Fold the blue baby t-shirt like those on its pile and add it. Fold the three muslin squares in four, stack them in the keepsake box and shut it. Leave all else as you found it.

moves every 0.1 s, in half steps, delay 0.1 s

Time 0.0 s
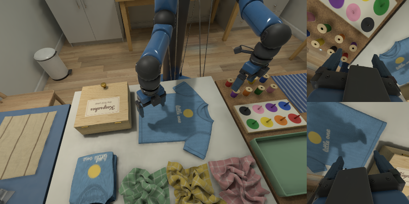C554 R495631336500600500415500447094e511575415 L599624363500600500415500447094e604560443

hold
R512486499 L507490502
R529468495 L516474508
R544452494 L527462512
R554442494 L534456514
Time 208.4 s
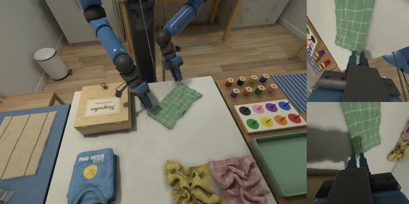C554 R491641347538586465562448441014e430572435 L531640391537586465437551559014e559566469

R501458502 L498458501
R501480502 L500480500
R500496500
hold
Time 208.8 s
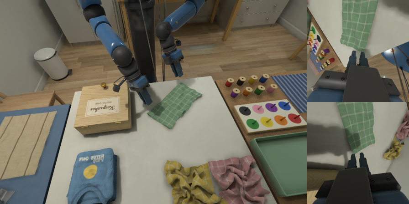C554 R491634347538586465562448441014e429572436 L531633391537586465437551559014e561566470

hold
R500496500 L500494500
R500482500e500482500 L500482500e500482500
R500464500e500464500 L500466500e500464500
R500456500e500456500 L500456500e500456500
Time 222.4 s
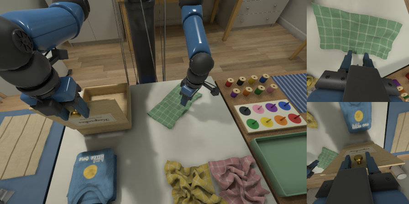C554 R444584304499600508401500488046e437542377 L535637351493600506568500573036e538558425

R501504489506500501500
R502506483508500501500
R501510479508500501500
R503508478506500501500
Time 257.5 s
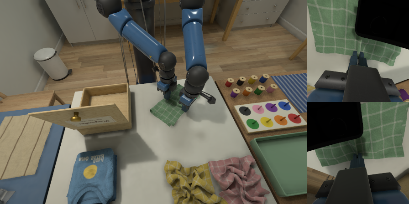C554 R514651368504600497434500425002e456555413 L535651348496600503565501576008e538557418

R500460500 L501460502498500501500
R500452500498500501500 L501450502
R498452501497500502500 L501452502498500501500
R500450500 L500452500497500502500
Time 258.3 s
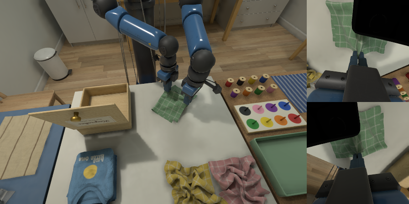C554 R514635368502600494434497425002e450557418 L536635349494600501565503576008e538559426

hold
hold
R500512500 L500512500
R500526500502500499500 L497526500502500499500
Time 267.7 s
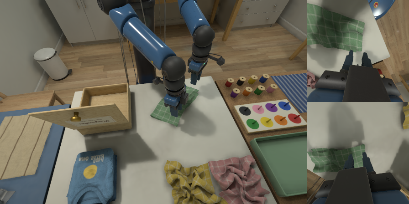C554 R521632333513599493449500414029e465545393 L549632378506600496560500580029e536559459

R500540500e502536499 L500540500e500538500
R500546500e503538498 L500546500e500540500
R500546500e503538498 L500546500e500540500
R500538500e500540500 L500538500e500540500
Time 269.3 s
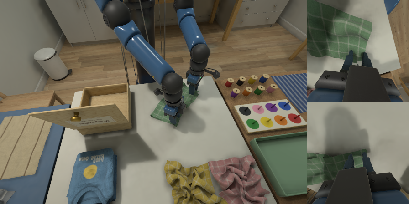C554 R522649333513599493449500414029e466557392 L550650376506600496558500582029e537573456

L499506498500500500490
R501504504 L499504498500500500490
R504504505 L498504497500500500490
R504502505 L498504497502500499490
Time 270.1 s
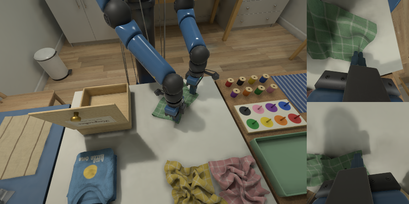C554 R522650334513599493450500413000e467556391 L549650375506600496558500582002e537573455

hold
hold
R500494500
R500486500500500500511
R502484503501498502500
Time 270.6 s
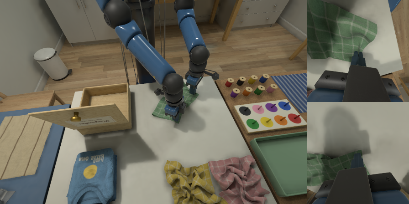C554 R522650334512599493450500413000e467557392 L549650375506600496558500582002e537573455

R505490506502496503521
R506494508501496504500
R507496512502496506532
R507496512504494505500
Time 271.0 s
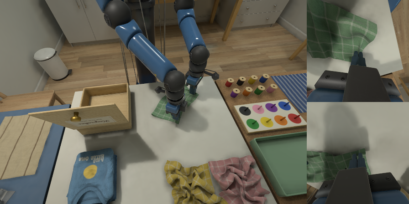C554 R523647336511599494452500412013e467557393 L549650375506600496558500582002e537573455

R506498508502494503500
R502500506
hold
hold
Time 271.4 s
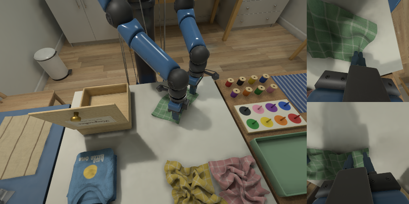C554 R524647338508600496455500411032e469556393 L549650375506600496558500582002e537573455

hold
R496506495502498503500
R492512493503496508500
R494514495
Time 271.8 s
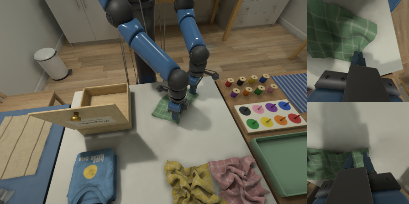C554 R524647338507600497456500410032e469555392 L549650375506600496558500582002e537573455

R497514500
R500512500
R500508500
R499504498
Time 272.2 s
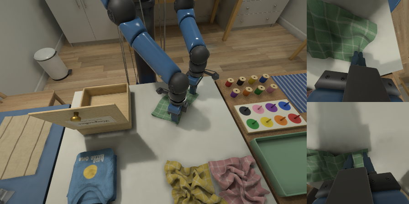C554 R523650337505600497457500410032e472552389 L549650375506600496558500582002e537573455

R500504500500500500490
R500504500500500500490
R499504498500500500490
hold
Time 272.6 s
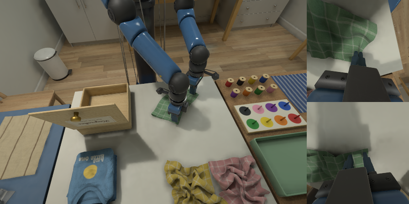C554 R523651337505600497457499410032e473552388 L549650375506600496558500582002e537573455

hold
R500504500502500499494
hold
hold
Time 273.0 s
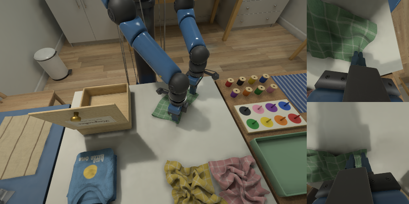C554 R523650337505600498457500410022e473551388 L549650375506600496558500582002e537573455

hold
hold
R500504503500500500492
R500504503500500500492
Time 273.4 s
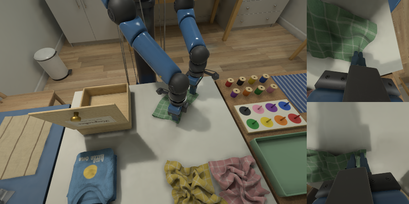C554 R523650337505600497457500410010e473551388 L549650375506600496558500582002e537573455

R498504501500500500495
hold
hold
hold
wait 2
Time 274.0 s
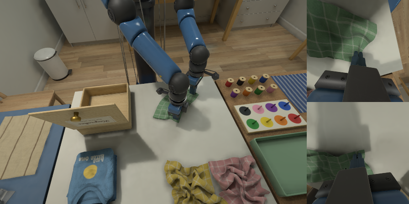C554 R523650337505600497457499410002e473552388 L549650375506600496558500582002e537573455

hold
hold
R498484501499510496500 L501486502498500497500
R498464501497518492500 L503464500495502494500
R497448502496522491500 L502448499495502494500
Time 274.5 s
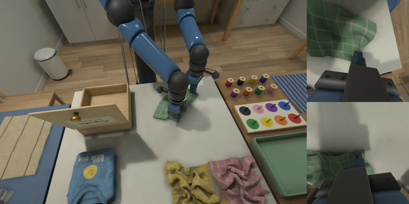C554 R523648337506600496452500412002e471554390 L549648375507600495558500581002e537573456

R494438505494522489500 L502438499494502492500
R492434506491516489500 L501434502493504490500
R491432504491510489500 L500434503491504489500
R489430506491506489500 L498432501491504489500
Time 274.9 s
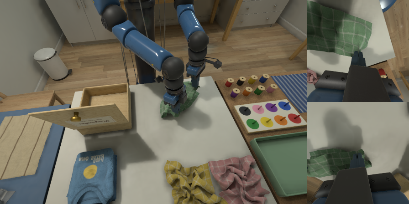C554 R522635338514599490441500419002e461563400 L549635375514598489560500580002e537573460

R489428506491504489500 L498430501491504489500
R489426506490504487500 L497428500490504487500
R492424503490504487500 L498426501492504486500
R499420496491504489500 L504422495491504489500
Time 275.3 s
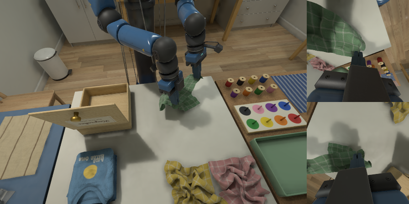C554 R519619339522596482438500421002e453568407 L549619375522596482562500578002e539572465

R507416487493504490500 L509418486493504490500
R515414476494502492500 L518414474494502492500
R519412465494502492500 L523412465494502492500
R522412460493502490500 L527414459493502490500
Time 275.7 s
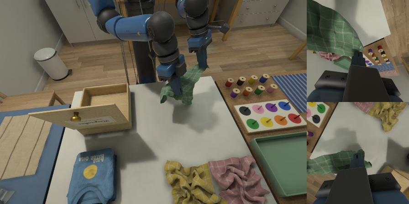C554 R521603336528593477437500423002e453568407 L551602372528593477564500577002e539572462

R522418460493502490500 L527418459493502490500
R519430468491502492500 L524430466493502490500
R515442473492504493500 L519444473494502492500
R509466486496502495500 L511468484496502495500
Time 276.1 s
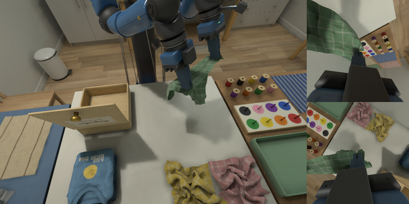C554 R525585328533590471435500424002e458564401 L557585364534590471565500576002e538574449

L504488495498500497500
R500498500499500498500
hold
hold
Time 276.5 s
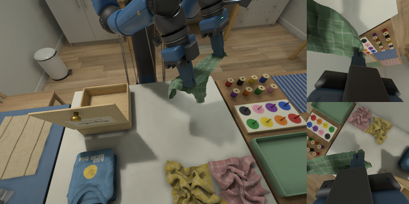C554 R527580326536588469435500424002e459563399 L558581362536588469566500575002e538574446

hold
hold
hold
hold
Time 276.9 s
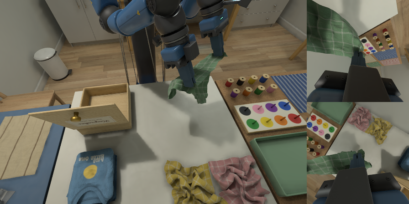C554 R526580326536588469435500424002e459563399 L558581362536588469566500575002e538574446

hold
hold
R523500480498500497500 L523500480498500497500
R546500458494500492500 L546500458494500492500
R557500443491500492500 L559500442491500492500
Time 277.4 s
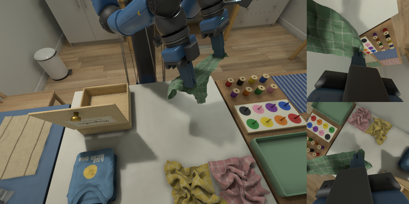C554 R528581324536588469435500424002e460563398 L560581361537588469566500575002e538574445

R561500441490500490500 L561500441491500492500
R552498450490500490500 L551498451491500489500
R536500468493500490500 L533500467491500489500
R508510494495500494500 L507508492
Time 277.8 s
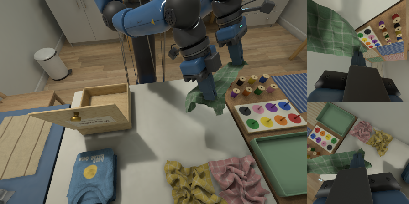C554 R541581312542583463435499424002e466557392 L572581349542583464566500575002e539574438

R483520513 L484520515
R466532528 L467532530
R460540536 L460538536
R454538542501500502500 L453538541
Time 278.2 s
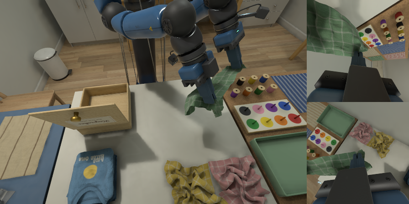C554 R540584313544581462435500424002e463560395 L571584349545581462566500576002e538574444

R451532545502500503500 L450534543502500503500
R447530546502500503500 L450530546504500505500
R447532546504500505500 L448530547504500505500
R450534543505500506500 L450534543505500506500
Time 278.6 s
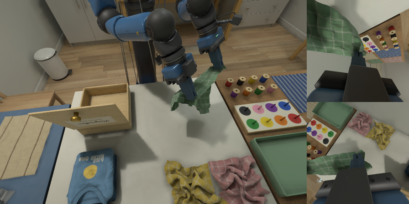C554 R528593323543582462435499424002e454567405 L560593359543582463566500576002e539573456

R456536538505502506500 L455536540505502506500
R461540535506502505500 L460540536506500508500
R463542534508500507500 L463542534506500508500
R464540532506500508500 L464542532508500507500
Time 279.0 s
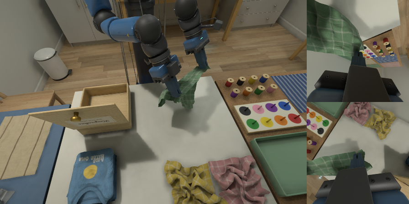C554 R518601332539585465434500425002e446571413 L549601368540585465566500575002e542572464

R463540531506500508500 L464540532508500507500
R461542532506500508500 L463540534507500510500
R463542534509500508500 L461542532507500510500
R463542534509500508500 L463544534507500510500
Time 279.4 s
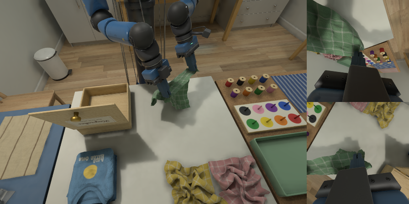C554 R510610339534589470435500424002e441573419 L541610375535589470566500575002e546571468

R464542532509500511500 L464542532509502511500
R469536526507500510500 L468534527509502511500
R476528521507500510500 L476526521509500508500
R487514513 L487516513
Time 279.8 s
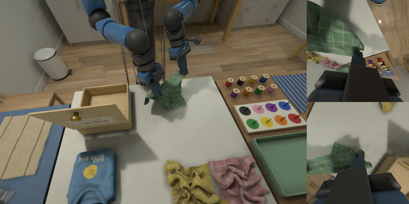C554 R502619346528593475435500424002e437573424 L533619382528593475566500575002e549570470

R496504505
hold
R500500500
hold
R500496497 L500496497
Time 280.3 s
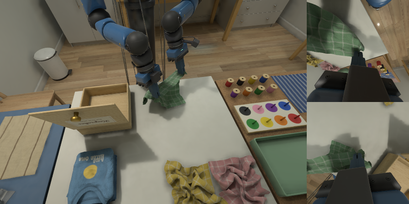C554 R500621348526594477435499424002e437574424 L532621384526594477566499575002e550570469

R505476486498504497500 L509476483497504500500
R511454474495508494500 L517454467495508496500
R515440463495510494500 L524440456494508492500
R518432458494510495500 L528432448494508492500
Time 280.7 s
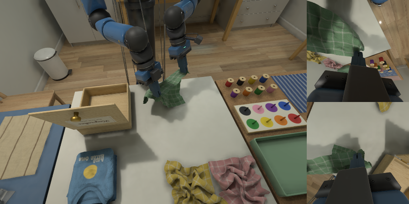C554 R502614344527593474432500427002e438573423 L534615379527593474569500573002e548570468

R519430455492508493500 L532430443492510493500
R518432454492508493500 L533432442492510493500
R520432450492512493500 L535432438492512493500
R521432449492516493500 L535432430491516492500
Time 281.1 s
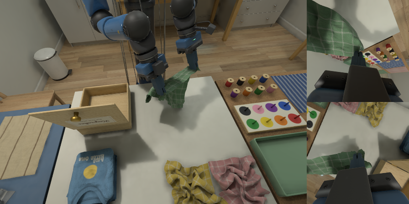C554 R506599334530590467427499432002e443572416 L541599366530590467574500567002e542573461

R522434446491518492500 L539434425491516492500
R523438445490518493500 L540438421490516493500
R523446445490516493500 L540446421488516491500
R523456447490516493500 L539456422490516490500
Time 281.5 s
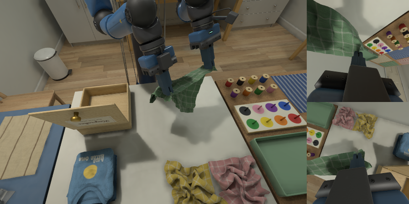C554 R511585322530585457418499442002e449569407 L550585350530585457582501558002e538574446

R522470450491516494500 L537470426492516493500
R522480453492514496500 L537480429492514496500
R522486456495514496500 L533486432493514498500
R523488457495514496500 L531488436493514498500
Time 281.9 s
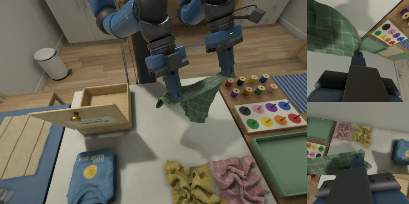C554 R516579311528582449412499452002e455565400 L558580333528581449588500548002e539573433

R519490463493514498500 L527490444493514498500
R514492472493512498500 L522492456495512496500
R507494487 L510494477
L502496496
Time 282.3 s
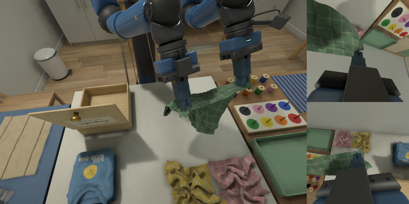C554 R520578303524579444408499460002e460562395 L564578322524579444592500539002e541572424

R498498501500502500500
hold
L500500500
L500500500500502500500
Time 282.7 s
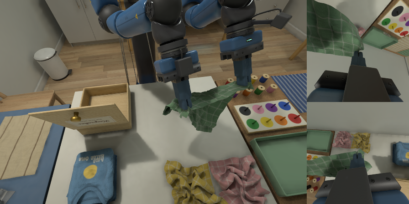C554 R520577303524579443408500461002e460561395 L564577322525579444592500539002e541572424

L500500500
hold
hold
hold
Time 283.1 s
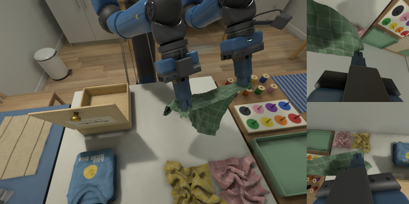C554 R520577303524579443408499461002e460561395 L564578322524579443592500539002e541572424

hold
hold
hold
hold
